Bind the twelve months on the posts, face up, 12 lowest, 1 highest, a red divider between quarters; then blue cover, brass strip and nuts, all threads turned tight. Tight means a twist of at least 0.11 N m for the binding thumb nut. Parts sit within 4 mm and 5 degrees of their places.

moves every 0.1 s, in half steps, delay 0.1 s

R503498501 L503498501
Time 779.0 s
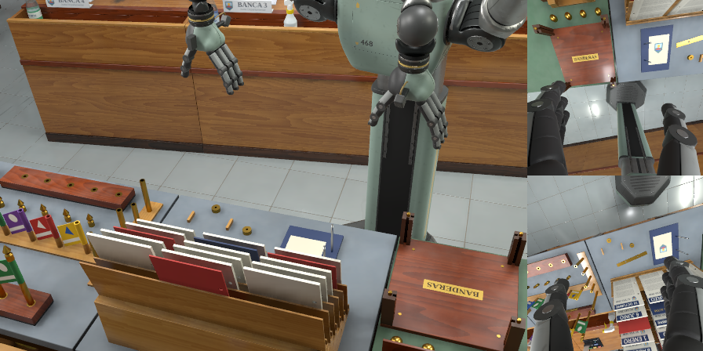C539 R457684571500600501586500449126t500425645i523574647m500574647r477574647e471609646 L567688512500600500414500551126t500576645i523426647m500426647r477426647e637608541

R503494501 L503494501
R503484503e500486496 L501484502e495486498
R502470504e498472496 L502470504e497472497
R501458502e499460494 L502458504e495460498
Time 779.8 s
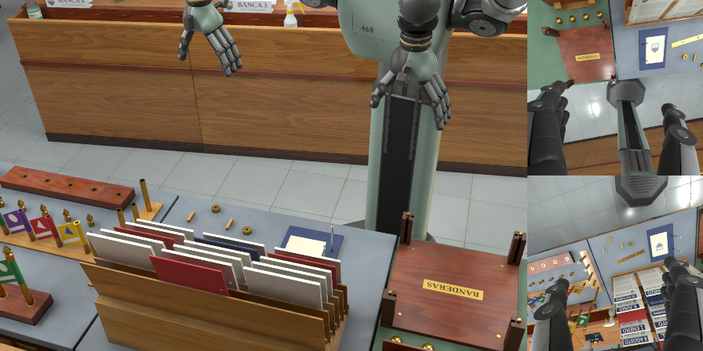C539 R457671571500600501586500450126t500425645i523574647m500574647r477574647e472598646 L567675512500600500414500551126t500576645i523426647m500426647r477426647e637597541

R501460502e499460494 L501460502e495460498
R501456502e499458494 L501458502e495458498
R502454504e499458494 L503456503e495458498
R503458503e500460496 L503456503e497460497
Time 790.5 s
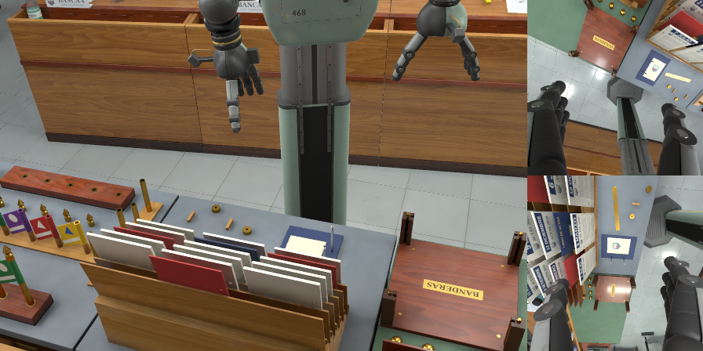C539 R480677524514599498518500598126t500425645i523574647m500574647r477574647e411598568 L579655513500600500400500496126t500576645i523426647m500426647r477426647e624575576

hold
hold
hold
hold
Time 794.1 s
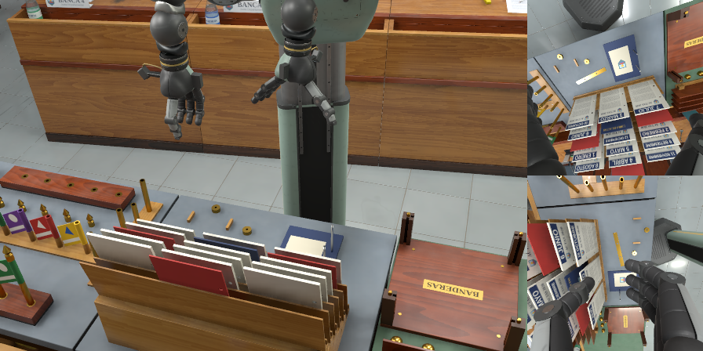C539 R445692533500600500533500594039t500465645i523521647m500521647r477521647e395607585 L506693539492599486582498442126t500603625i523398629m500398629r477398629e581600545

Rt500513500 L496504506e490494502
Rt500506498i500497499m500496499r500496499 Le498488505
Rt500501500i500500499m500499500r500499500
Rt500502500
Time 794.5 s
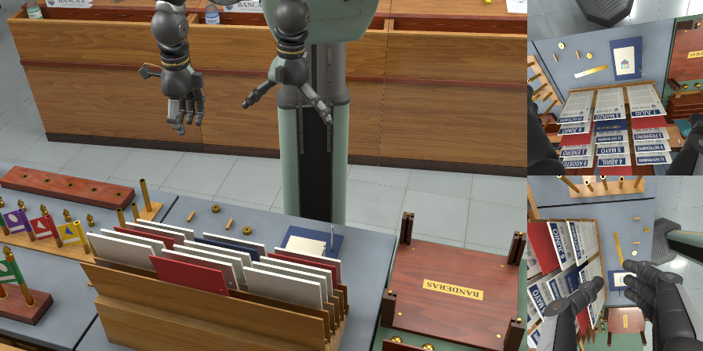C539 R445691533500600500533500594025t500476645i523519647m500519647r477519647e395607585 L504694539492599485585499448126t500603625i523398629m500398629r477398629e579599546

Rt500505499i500498499m500498499r500498499
Rt500513496i500494499m500494498r500494498
Rt500502500i500501501m500501500r500501500
Ri500502501 L504496505
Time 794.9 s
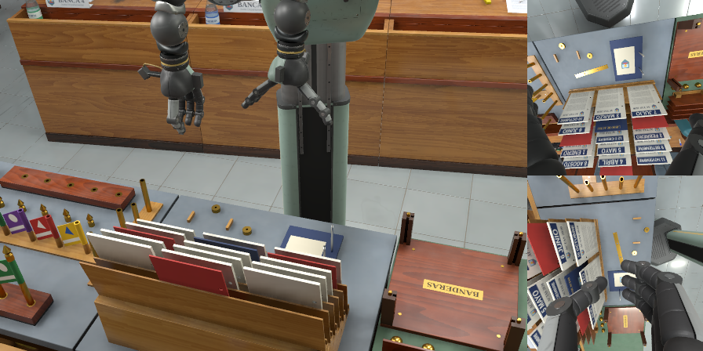C539 R445691533500600500533500594015t500482643i523516645m500515645r477515645e395607585 L504694539491599485585500448126t500603625i523398629m500398629r477398629e580599546

L505496507
hold
hold
hold
R506502493498500501500 L504508498501498502500t500497503i500504502m500504502r500504502
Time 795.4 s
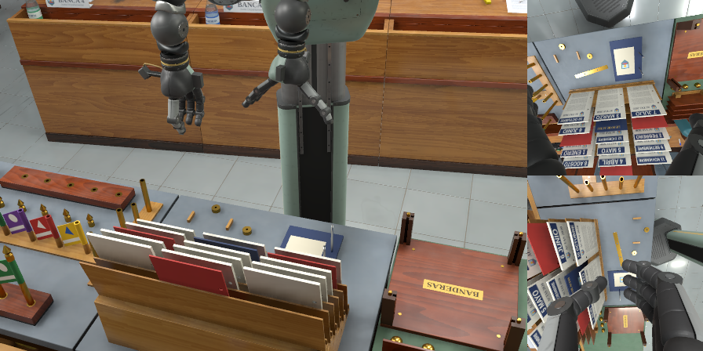C539 R445691533500600500533500594022t500480645i523518646m500519646r477519646e395607585 L504694540492599485585499448126t500603625i523398629m500398629r477398629e580599546

R508506479496500502500 L505522496503498501500t500495505i500508505m500508505r500508505
R517514449493500503500 L507554486504496500500t500495505i500506504m500506504r500506504
R528524418489500505500 L509586476506492499500t500494505i500506503m500506503r500506503
R534530396487500505500e554480427 L511608469508490499500t500494505i500505503m500505503r500505503
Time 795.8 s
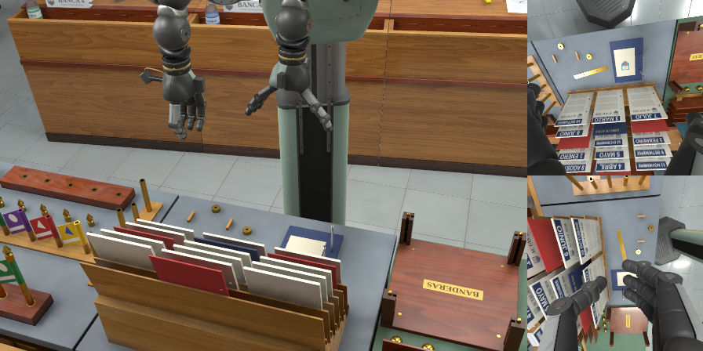C539 R446693528499600497533503594022t500480645i523518646m500519646r477519646e398606581 L505700538492599487586500449126t500599628i523404633m500404633r477404633e580603544

R536534385484500504500e561488424 L513620469508490499500t500496503i500501501m500501501r500501501
R536534385484500504500e560506422 L511622469508488499500t500489507i500505503m500505503r500505503
R536532387483500505500e556528422 L510620472508488499500t500498502i500502501m500502501r500502501
R536532387482500503500e558530427 L512618471509490501500t500495503i500503501m500503501r500503501
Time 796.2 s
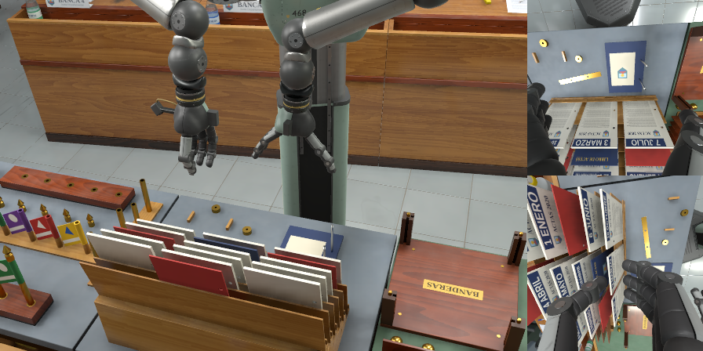C539 R453701503495599488533513594022t500480645i523518646m500519646r477519646e411604564 L507725531494600493590502457126t500593633i523407635m500407635r477407635e577620538

R536534385482498503500e562538430 L511620469509490501500t500502499i500499500m500499500r500499500
R535532389483498505500e561546435 L511612469506490499500
R532532402484500504500e561542444 L511598474506490499500
R522534434488500503500 L508566483504494500500
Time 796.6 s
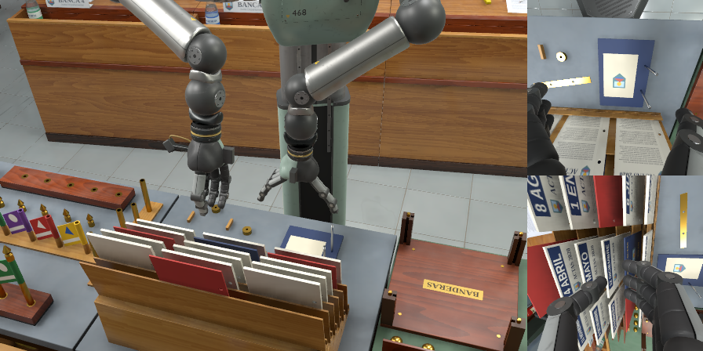C539 R459709478491597477531525592022t500480645i523518646m500519646r477519646e424612549 L509752524496600499593504464126t500591635i523409636m500409636r477409636e573638537

R514538468492500501500 L504534494
R508544494 L503510501500498500500
R506546508e500542489
R503534507498500501500e497538493 L502498504
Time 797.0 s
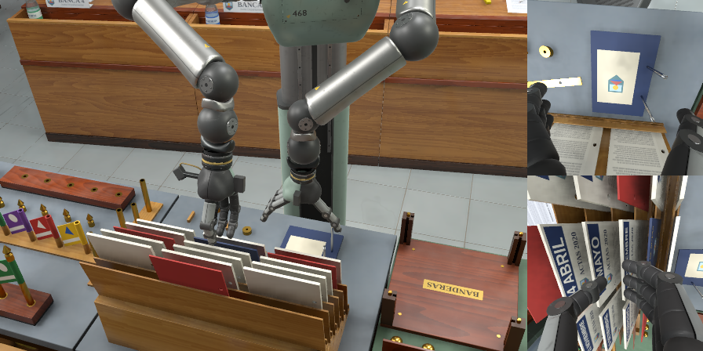C539 R463718468490595472531530590022t500480645i523518646m500519646r477519646e430618543 L510762521496600502594504467126t500592634i523409636m500409636r477409636e571646537

R502518504
hold
hold
hold
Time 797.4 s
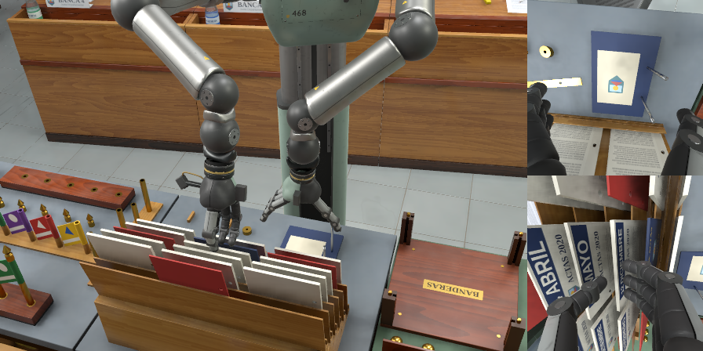C539 R463724469490595471531531590022t500480645i523518646m500519646r477519646e429623543 L510762521496600502594504467126t500592634i523409636m500409636r477409636e571646537

hold
R502498504
hold
L501498502
L500498500
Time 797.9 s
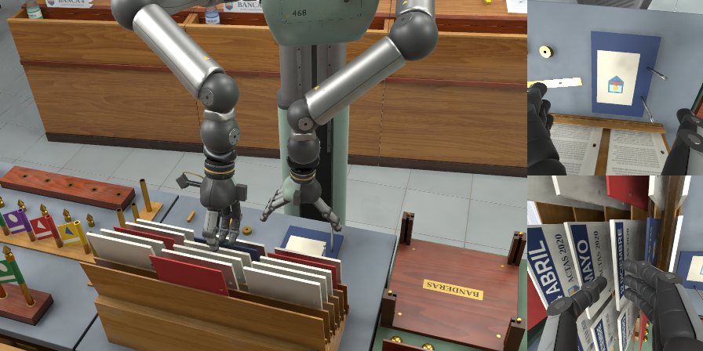C539 R463723469490595471531531590022t500480645i523518646m500519646r477519646e429623543 L510762522496600502594504467126t500592634i523409636m500409636r477409636e571646537

hold
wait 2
R502498504
R502502504
R500506504
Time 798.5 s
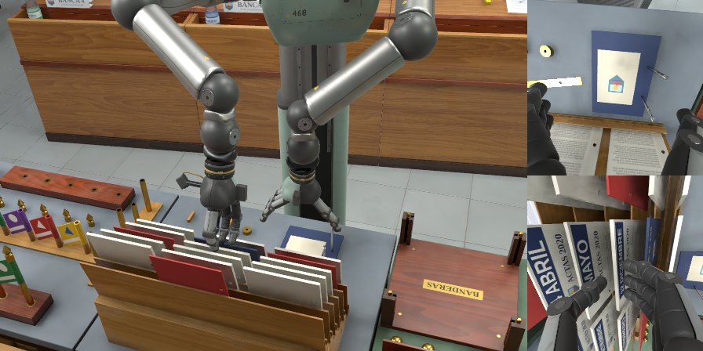C539 R463723469490595471531531590022t500480645i523518646m500519646r477519646e429623543 L510761521496600502594504467126t500592634i523409636m500409636r477409636e571646537

R500508504
R500510504
R500510504500502500500
R500508504
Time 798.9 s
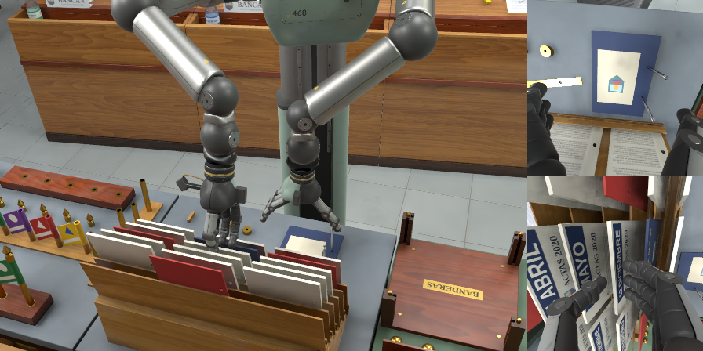C539 R462726470490595471531531590022t500480645i523518646m500519646r477519646e429624543 L510762521496600502594504467126t500592634i523409636m500409636r477409636e571646537

R502508504
R500508504
R500508504502500499500
R500508504
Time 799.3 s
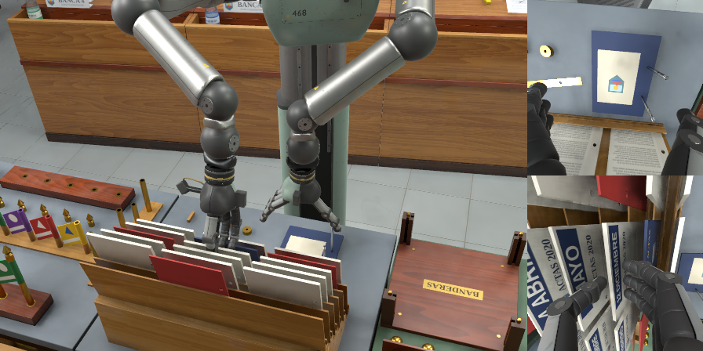C539 R462728470489595471532531590022t500480645i523518646m500519646r477519646e429625542 L510762521496600502594504467126t500592634i523409636m500409636r477409636e571646537

R499510503
hold
R502502504
hold
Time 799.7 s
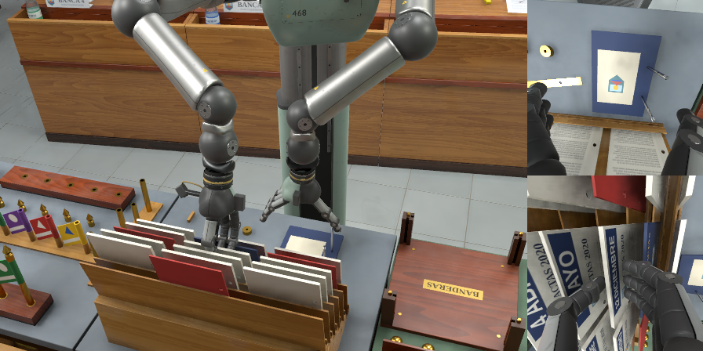C539 R461730470490595472532530590022t500480645i523518646m500519646r477519646e429626542 L510762521496600502594504467126t500592634i523409636m500409636r477409636e571646537

hold
hold
Rt500503500i500497500m500497500r500497500 L502490504497502503500
Rt500504500i500495500m500495500r500495500 L502476504492504508500
